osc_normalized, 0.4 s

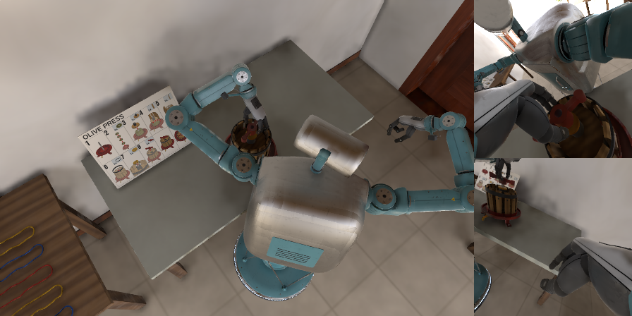R 461 -321 946, -26 22 -94, 64 77 1, 14, tips 15 26 124, 15 67 125, 6 44 74. L 326 253 1003, -12 5 -99, 47 88 -1, 50, tips 15 -14 124, 22 -80 125, 4 -78 125. Base. Camera -347 159 2107, 42 10 -90, 25 -97 1

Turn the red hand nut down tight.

[0.000, 0.000, 0.000, 0.000, 0.000, 0.000, 0.71, 0.000, 0.000, 0.000, 0.000, 0.000, 0.000, 0.000, 0.000, 0.000, 0.000, 0.000, 0.041, 0.000, 0.000, 0.000, -0.07, 0.000, 0.000, 0.000, 0.000, 0.000, 0.000, 0.000, 0.000, 0.000, 0.000, 0.000, 0.000]
